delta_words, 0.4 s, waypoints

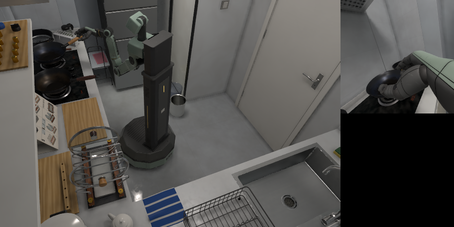R -717 1102 1875, -76 52 -39, -58 -29 76, 69, tips 49 22 147, 27 116 151, 5 104 150, -16 107 146. Base. Camera 2198, 4 73 68, 100 -6 0

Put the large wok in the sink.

R close 4t513501497i500494500m500500500r500497499 B500500500
